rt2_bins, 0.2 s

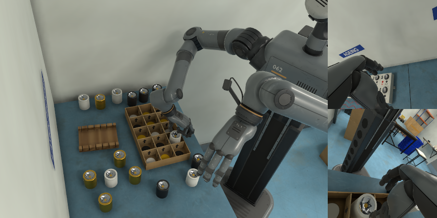R 287 -324 110, 1 0 -100, -46 89 -1, 62, tips 17 7 124, 27 85 125, 6 86 125, -13 40 66. L 619 -20 535, 0 0 -100, -100 0 0, 96, tips 17 13 122, 29 -106 123, 6 -107 125, -18 -107 121. Base. Camera 1102 118 1186, -58 -39 -71, -63 77 9

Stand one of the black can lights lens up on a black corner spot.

0 135 158 130 128 128 111 91 128 128 128 128 128 128 128 128 128 128 128 128 128 128 128 128 128 128 0 128 128 128 128 128 128 128 128 128 128 128 128 128 128 128
